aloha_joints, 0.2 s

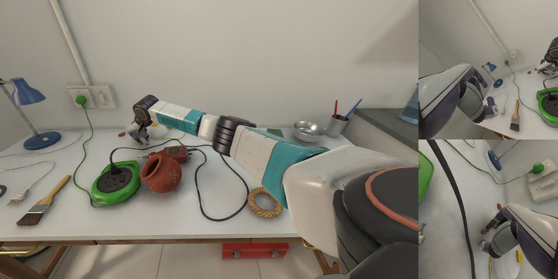R joints 73 33 -58 58 53 -55 -8, 763 -281 775, 10 -24 -97, 92 40 0, 11, tips 15 26 122, 15 69 123, 6 36 86, -8 31 78, -18 32 70. L joints 149 39 -120 127 -122 56 -86, 539 51 1083, 41 -12 -91, -89 16 -42, 9, tips 17 -28 104, 18 -68 105, 6 -36 87, -8 -31 78, -18 -32 70. Torso joints 279. Camera 139 -63 1202, 57 -59 -57, -72 -70 0
[2.605, 0.685, -2.098, 2.222, -2.134, 0.979, -1.497, 0.10, 0.017, -0.028, 0.104, 0.018, -0.068, 0.105, 0.006, -0.036, 0.087, -0.008, -0.031, 0.078, -0.018, -0.032, 0.070, 1.278, 0.580, -1.009, 1.011, 0.921, -0.961, -0.138, 0.12, 0.015, 0.026, 0.122, 0.015, 0.069, 0.123, 0.006, 0.036, 0.086, -0.008, 0.031, 0.078, -0.018, 0.032, 0.070, 0.279]

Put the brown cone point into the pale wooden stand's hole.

[2.605, 0.685, -2.098, 2.222, -2.134, 0.980, -1.496, 0.10, 0.018, -0.028, 0.104, 0.018, -0.069, 0.105, 0.006, -0.036, 0.087, -0.009, -0.031, 0.077, -0.018, -0.032, 0.070, 1.286, 0.585, -1.006, 1.024, 0.925, -0.976, -0.139, 0.12, 0.015, 0.026, 0.122, 0.015, 0.069, 0.122, 0.006, 0.036, 0.086, -0.008, 0.031, 0.078, -0.018, 0.032, 0.070, 0.279]
